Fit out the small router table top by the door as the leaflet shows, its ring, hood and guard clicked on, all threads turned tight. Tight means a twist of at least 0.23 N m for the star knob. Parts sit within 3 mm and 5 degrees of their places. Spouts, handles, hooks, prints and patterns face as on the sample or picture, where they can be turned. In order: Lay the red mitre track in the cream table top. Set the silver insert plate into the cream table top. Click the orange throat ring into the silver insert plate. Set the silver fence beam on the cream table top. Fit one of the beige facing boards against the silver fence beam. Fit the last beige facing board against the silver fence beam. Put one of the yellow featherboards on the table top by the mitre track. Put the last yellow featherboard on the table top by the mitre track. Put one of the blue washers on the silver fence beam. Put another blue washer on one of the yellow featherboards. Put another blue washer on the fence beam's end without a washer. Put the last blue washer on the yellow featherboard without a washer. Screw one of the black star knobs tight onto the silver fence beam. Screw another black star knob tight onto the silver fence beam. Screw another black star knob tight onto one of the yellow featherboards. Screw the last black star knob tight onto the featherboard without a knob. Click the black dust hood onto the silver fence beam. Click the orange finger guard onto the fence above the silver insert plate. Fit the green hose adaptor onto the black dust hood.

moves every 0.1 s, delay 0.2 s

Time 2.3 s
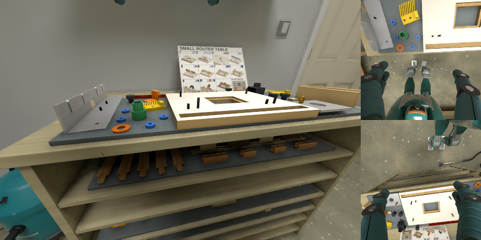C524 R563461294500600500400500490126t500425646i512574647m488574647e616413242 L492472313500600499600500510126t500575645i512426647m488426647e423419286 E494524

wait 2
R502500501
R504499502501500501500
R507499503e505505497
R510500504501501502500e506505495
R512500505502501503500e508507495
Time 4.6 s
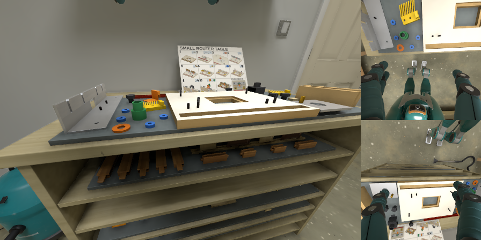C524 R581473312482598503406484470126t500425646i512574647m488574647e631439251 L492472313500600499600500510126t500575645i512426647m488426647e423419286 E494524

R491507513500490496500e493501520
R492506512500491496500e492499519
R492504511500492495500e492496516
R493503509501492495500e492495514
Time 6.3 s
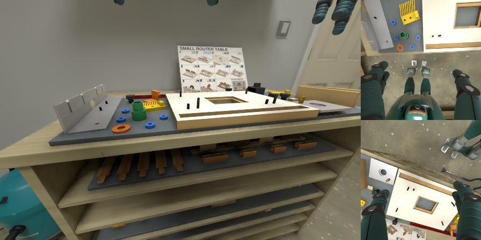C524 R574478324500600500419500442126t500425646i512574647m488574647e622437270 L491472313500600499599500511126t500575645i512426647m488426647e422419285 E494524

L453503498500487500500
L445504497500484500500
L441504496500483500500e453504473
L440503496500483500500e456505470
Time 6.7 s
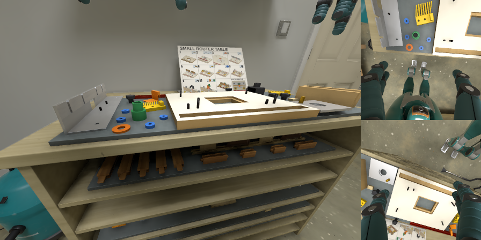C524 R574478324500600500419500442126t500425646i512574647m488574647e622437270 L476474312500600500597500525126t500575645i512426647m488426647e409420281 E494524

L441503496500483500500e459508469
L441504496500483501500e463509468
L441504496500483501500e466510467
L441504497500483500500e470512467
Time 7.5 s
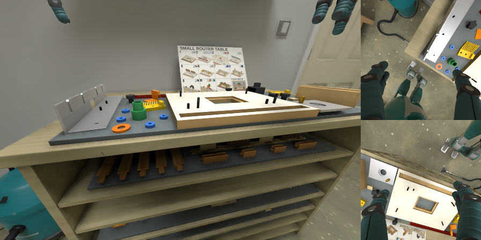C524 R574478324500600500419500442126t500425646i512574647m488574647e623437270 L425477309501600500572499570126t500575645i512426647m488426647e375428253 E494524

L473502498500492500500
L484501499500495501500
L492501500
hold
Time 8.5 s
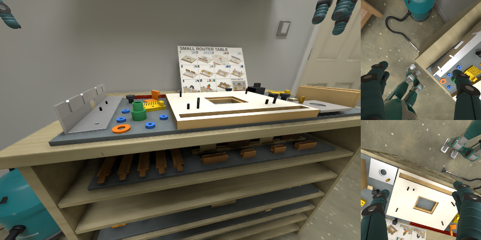C524 R574478324500600500419500442126t500425646i512574647m488574647e623437270 L405478307500600500556500583126t500575645i512426647m488426647e369433243 E494524

L501499501 B507488503
B509484503
B511480504
B514476505
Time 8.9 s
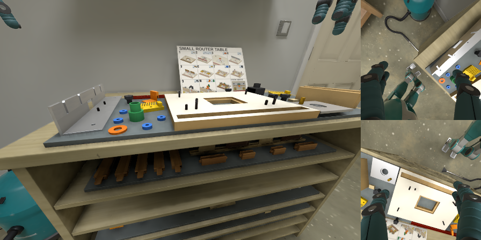C523 R576479323500600500418500442126t500425646i512574647m488574647e624438268 L406479307500600500557500582126t500575645i512426647m488426647e370433243 E494524

L501500500 B516473506
B517470506
B518468507
B519466507
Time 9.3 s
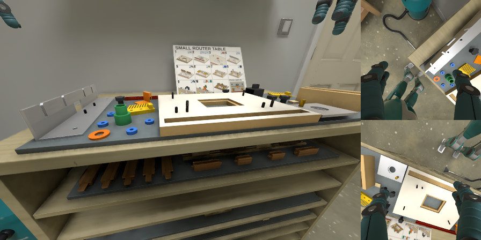C523 R579480325500600500419500442126t500425646i512574647m488574647e627439270 L410480308500600500557500582126t500575645i512426647m488426647e373435245 E494524

B520464507
B521463508
B521462508
B521462508
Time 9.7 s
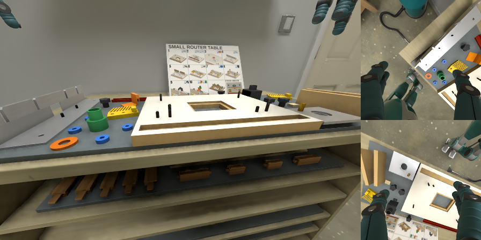C524 R580475327500600500420500441126t500425646i512574647m488574647e629434274 L411475308500600500555500583126t500575645i512426647m488426647e376429243 E494524

B521463508
B521464508
B521464508
R500500500 B520466507
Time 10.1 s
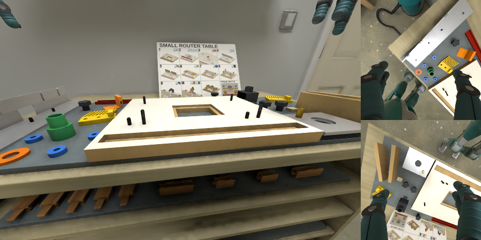C524 R577481325500600500419500442126t500425646i512574647m488574647e625440271 L408481308500600500556500583126t500575645i512426647m488426647e372435244 E494524

B518468507
B516471506
B515474506
B513477505
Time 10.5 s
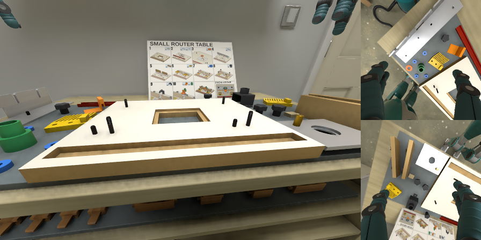C523 R581477320500600500419500442126t500425646i512574647m488574647e629436265 L412477303500600500557500582126t500575645i512426647m488426647e375431239 E494524

B511480504
B509484503
B507488502
B504493502
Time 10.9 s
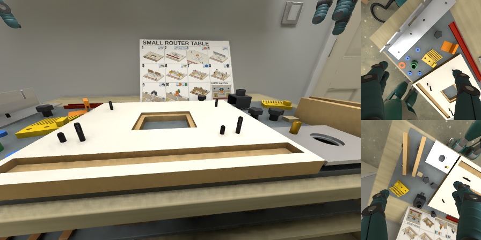C524 R579478322500600500418500442126t500425646i512574647m488574647e627437267 L410478306500600500557500582126t500575645i512426647m488426647e373432242 E494524

B501497501
hold
hold
hold
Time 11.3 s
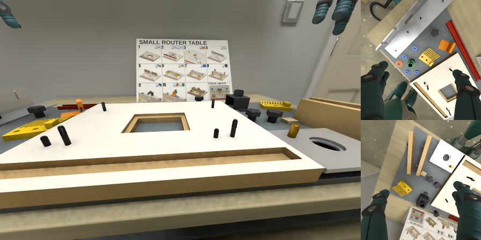C524 R576481324500600500419500442126t500425646i512574647m488574647e624439269 L407480307500600500557500582126t500575645i512426647m488426647e371435243 E494524

hold
R500498500 L500498500
R500489499501500500500e501501503 L500489499501500500500e498503503
R500480499e501498504 L500480499e497501505
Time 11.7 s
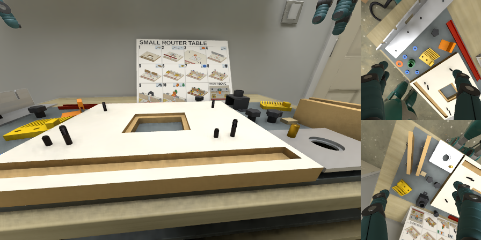C524 R579480323500600500419500442126t500425646i512574647m488574647e627439269 L409480306500600500556500583126t500575645i512426647m488426647e373434242 E494524

R500476499e500492503 L500477499e498497505
R500479500500500500500e498492504 L500479500500500500500e499496505
R500486501e498495504 L500485501e500499506
R500497501499500500500e498503506 L500497501499500500500e500508509
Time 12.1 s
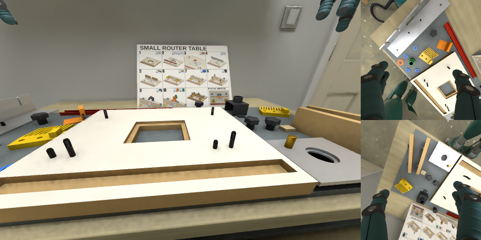C524 R575478323499600502419500442126t500425646i512574647m488574647e623443270 L406478306500600501556499583126t500575645i512426647m488426647e368440244 E494524

R500504501498500500500e498508506 L500504501498500500500e499511508
R500503501 L500503501e499506504
Le500500500
hold
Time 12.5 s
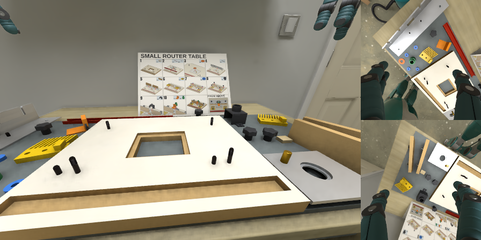C524 R577481322499600500419499442126t500425646i512574647m488574647e624450271 L408481305500600500557501582126t500575645i512426647m488426647e371448246 E494523

hold
E504511
E512533
E520553
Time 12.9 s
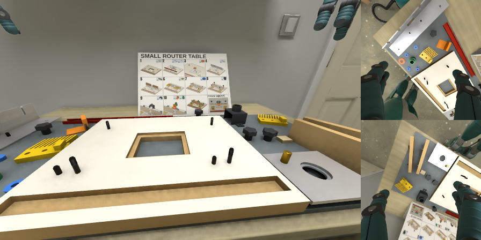C524 R577481322499600500419500442126t500425646i512574647m488574647e624450271 L408481305500600500557500582126t500575645i512426647m488426647e371448246 E494524

E522558
E516542
hold
hold
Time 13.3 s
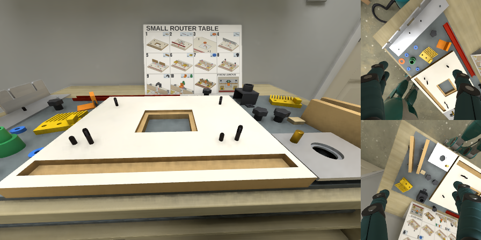C531 R581477321499600500416500446126t500425646i512574647m488574647e625445268 L411477313500600500561500579126t500575645i512426647m488426647e371443256 E498534

hold
hold
hold
hold
L501498501500501500500t500496500i500504500m500504500
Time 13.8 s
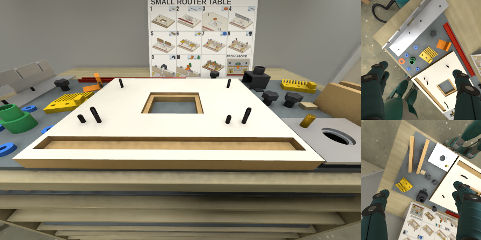C537 R584476316499600500413500450126t500425646i512574647m488574647e627444261 L415476316500600500564500577126t500575645i512426647m488426647e372443260 E500538

L502497503500504500500t500488500i500512500m500512500
L505499506500509500500t500488500i500512500m500512500e503496505
L508503510500513500500t500490500i500511500m500511500e506498509
L511507513500518500500t500493500i500511500m500511500e507503512
L513512516500523500500t500494500i500511500m500511500
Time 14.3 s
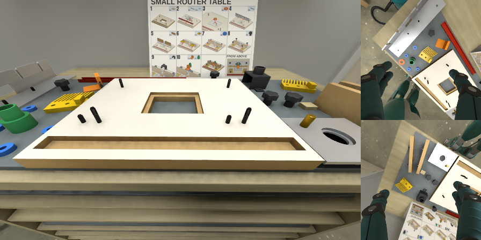C537 R584476316500600500413500450126t500425646i512574647m488574647e627444261 L416475317500600500569500572112t500565646i512436647m488436647e373442262 E500538

L515516520500527500500t500494500i500511500m500511500
L518520522501531500500t500494500i500511500m500511500
L520523524501534500500t500493500i500511500m500511500
L521524526501536500500t500492500i500511500m500511500
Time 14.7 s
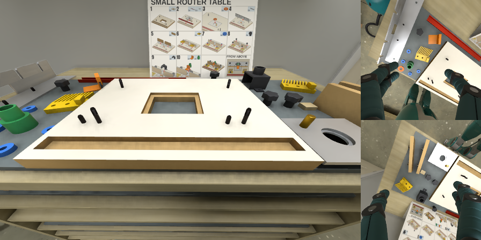C537 R584476316500600500413500450126t500425646i512574647m488574647e627445261 L421480324500600499589500546092t500557646i512448647m488448647e377445269 E500538

L521526526500537500500t500492500i500511500m500511500
L521527526500538500500t500491500i500512500m500512500
L521528526501538500500t500491500i500512500m500512500
L522528526501537500500t500491500i500512500m500512500
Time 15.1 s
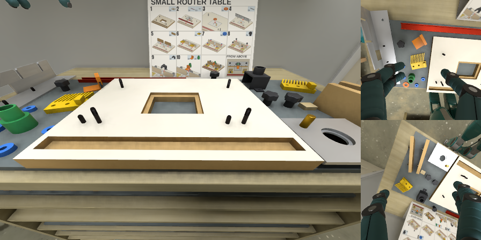C537 R584476316500600500413500450126t500425646i512574647m488574647e627445261 L430491335500600500600500494072t500549646i512460647m488460647e385451279 E500538

L522529526501537500500t500490500i500513500m500513500
L521530526501537500500t500489500i500513500m500513500
L520530526501537500500t500488500i500513500m500513500
L520529526501536500500t500487499i500506499m500506499
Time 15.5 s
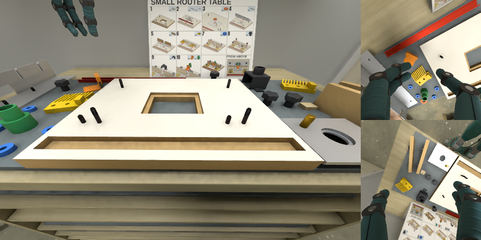C537 R584476316500600500413500450126t500425646i512574647m488574647e627445261 L440503346501600499581499442048t500539646i512474647m488474647e396458288 E500538

L520528524501534500500t500487499i500506499m500506499
L518527521501531500500t500487500
L515524518501527500500t500496500i500501500m500501500
L512521516501522500500t500493497i500507498m500507498
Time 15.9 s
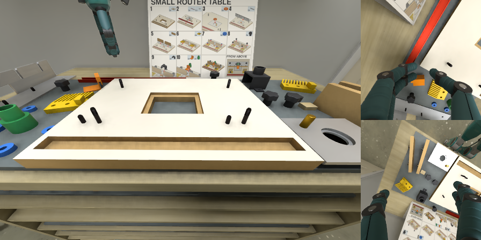C537 R584476316500600500413500450126t500425646i512574647m488574647e627445261 L448516357501600499540499408022t500524646i512485646m488485646e409463295 E500538

L510518512500517500500t500496500i500501501m500501501
L508515509500513500500t500492498i500504499m500504499
L504510506501508500500t500485494i500509496m500509496
L502506503501504500500t500500501i500501500m500501500
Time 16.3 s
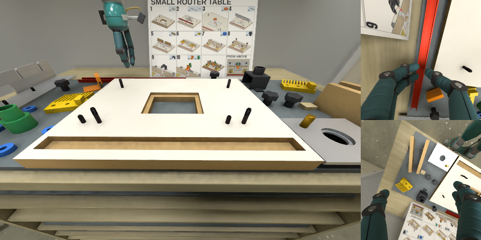C537 R584476316500600500413500450126t500425646i512574647m488574647e627445261 L454526364501600499507499400009t500516644i512490646m488490646e420467298 E500538

L500504500t500503502i500497501m500497501
L500502500i500494503m500494503
hold
hold
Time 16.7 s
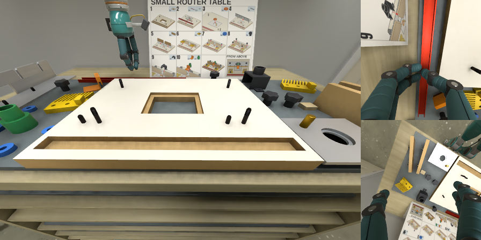C537 R584476316500600500413500450126t500425646i512574647m488574647e627445261 L455529366501600500499500400001t500510644i512492645m488492645e422468299 E500538

hold
L499504500499501501500
L498509501499501502500
L499514501
L499517500
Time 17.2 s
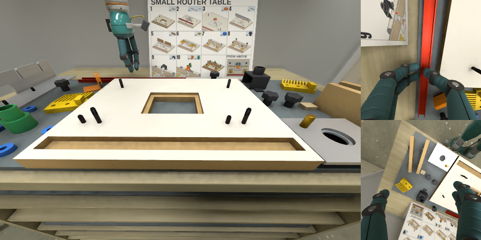C537 R584476316499600500413500450126t500425646i512574647m488574647e627445261 L455530366500600499499499400007t500513645i512489647m488489647e423469299 E500538

L500514499
L500510500
L500505503
L500502505
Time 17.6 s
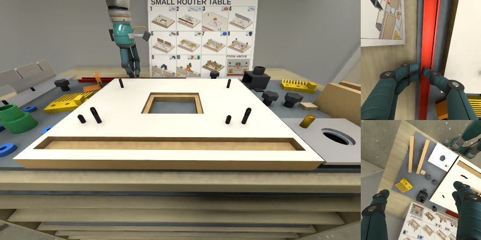C537 R584476316500600500413500450126t500425646i512574647m488574647e627445261 L454536366499600499498499400007t500513645i512489647m488489647e424471299 E500538

L500500507
L500500507
hold
Lt500499500
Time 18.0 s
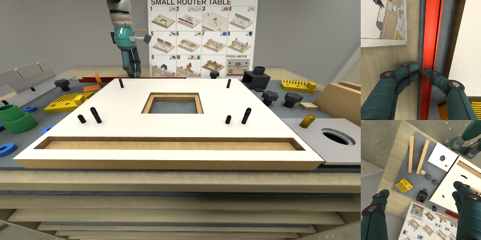C537 R584476316500600500413500450126t500425646i512574647m488574647e627445261 L454537368499600499498499400008t500514645i512489647m488489647e428472299 E500538

hold
Lt500499500
L500499500
L500495500
L500490500
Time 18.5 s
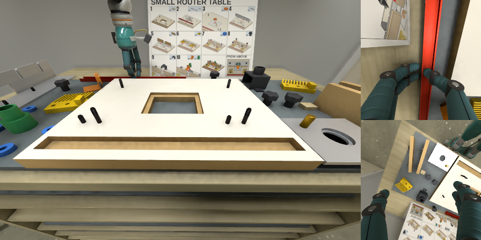C537 R584476316499600500413500450126t500425646i512574647m488574647e627445261 L454537369499600499498499400008t500513646i512489647m488489647e430472300 E500538

L500485498
L500484496501500500500t500504500i500496500m500496500
L500491493502500500500t500511500i500488500m500488500
L500500491t500511500i500489500m500489500
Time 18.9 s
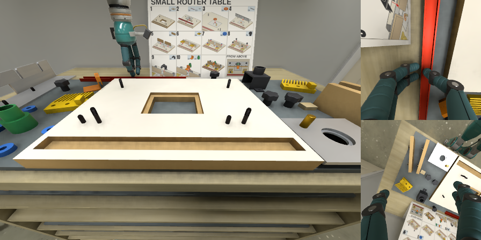C537 R584476316499600500413500450126t500425646i512574647m488574647e627445261 L454533368499600499498499400007t500513645i512489647m488489647e428470300 E500538

L500503494501500500500
hold
L500500499
hold
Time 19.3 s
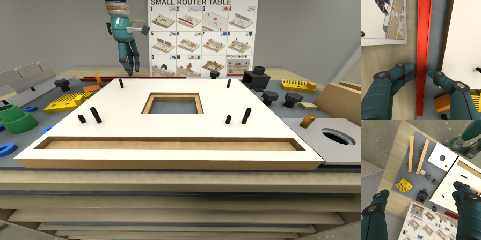C537 R584476316499600500413500450126t500425646i512574647m488574647e627445261 L454532366499600501498501400028t500523646i512478647m488478647e421469298 E500538

hold
hold
L500507500500499499500
L500514499
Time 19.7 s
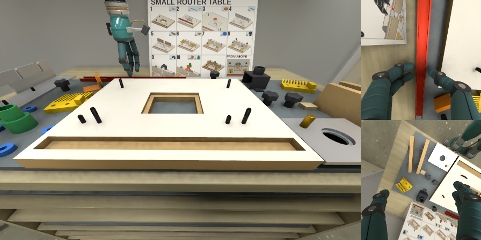C537 R584476316499600500413500450126t500425646i512574647m488574647e627445261 L454532365499600502498501400030t500524645i512477647m488477647e421469298 E500538

L500516499
L500512500
L500507500
hold
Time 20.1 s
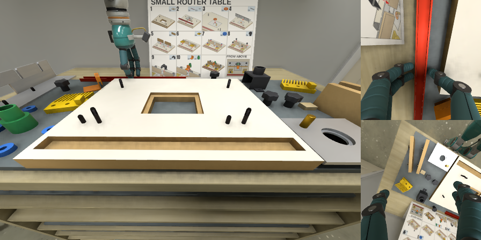C537 R584476316500600500413500450126t500425646i512574647m488574647e627445261 L454537365500600501499501400030t500524645i512477647m488477647e421472298 E500538

hold
Lt500496500i500505500m500505500
Lt500495500
Li500505500m500505500
Lt500495500i500506500m500506500
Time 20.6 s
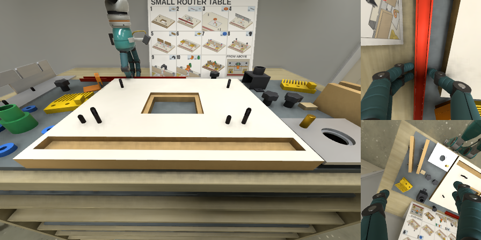C537 R584476316499600500413500450126t500425646i512574647m488574647e627445261 L454538365500600501499501400027t500523646i512479647m488479647e421473298 E500538

Lt500497499i500503499m500503499
Lt500490496i500507497m500507497
Lt500484493i500511495m500511495
Lt500482492i500513495m500513495
Lt500483493
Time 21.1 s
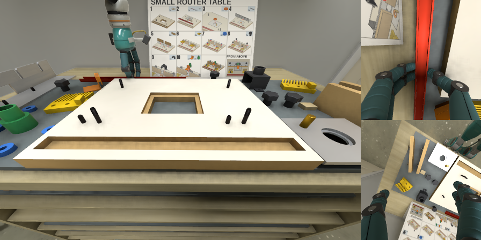C537 R584476316499600500413500450126t500425646i512574647m488574647e627445261 L454538365500600501499501400021t500520645i512482647m488482647e421473298 E500538

hold
hold
L500495500
L500488500
L500478501
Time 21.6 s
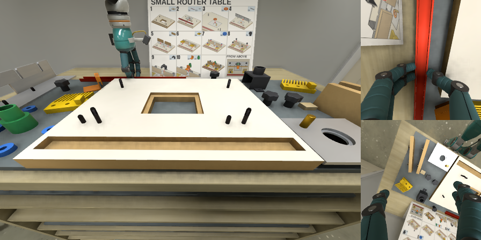C537 R584476316499600500413500450126t500425646i512574647m488574647e627445261 L454538365500600501499501400020t500519645i512483646m488483646e421473298 E500538

L500471499
L502470495
L505474489
L511479478
